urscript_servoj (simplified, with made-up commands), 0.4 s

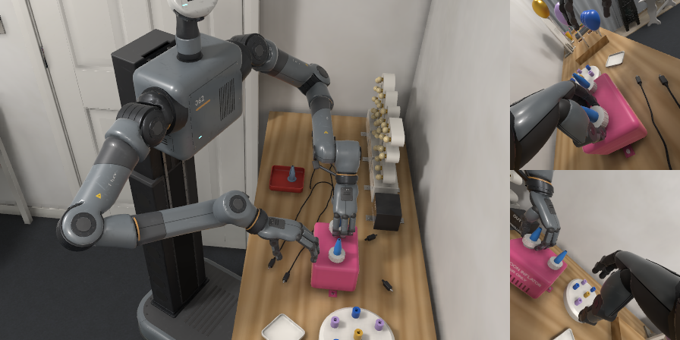R joints 11 74 -48 137 0 -41 60, 479 -139 230, 33 7 -94, 82 48 32, 75, tips 16 1 123, 28 92 124, 6 92 125, -17 92 121. L joints 24 53 -50 118 51 -52 0, 490 93 128, 0 1 -100, -53 85 1, 36, tips 16 -21 123, 26 -74 124, 6 -72 123, -14 -68 121. Torso joints 771. Base. Camera 890 -937 1284, -42 63 -66, 83 56 0
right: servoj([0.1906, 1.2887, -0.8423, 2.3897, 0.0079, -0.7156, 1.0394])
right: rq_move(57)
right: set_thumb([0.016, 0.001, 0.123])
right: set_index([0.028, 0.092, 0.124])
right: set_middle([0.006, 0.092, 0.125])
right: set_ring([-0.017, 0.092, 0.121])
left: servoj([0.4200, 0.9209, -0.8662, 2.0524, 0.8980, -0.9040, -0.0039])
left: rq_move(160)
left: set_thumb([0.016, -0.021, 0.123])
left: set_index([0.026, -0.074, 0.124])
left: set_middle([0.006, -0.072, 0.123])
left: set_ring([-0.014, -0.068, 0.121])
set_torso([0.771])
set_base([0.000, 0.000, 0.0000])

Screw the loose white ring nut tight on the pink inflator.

right: servoj([0.1912, 1.2917, -0.8407, 2.3921, 0.0112, -0.7158, 1.0397])
right: set_thumb([0.017, 0.001, 0.123])
right: set_index([0.027, 0.092, 0.124])
right: set_ring([-0.016, 0.092, 0.121])
left: servoj([0.6987, 0.8480, -0.9150, 1.7528, 1.6309, -1.1958, -1.0861])
left: rq_move(199)
left: set_thumb([0.022, -0.047, 0.116])
left: set_index([0.025, -0.057, 0.121])
left: set_middle([0.006, -0.066, 0.122])
left: set_ring([-0.015, -0.068, 0.121])
set_torso([0.770])
set_base([0.000, 0.000, -0.0011])
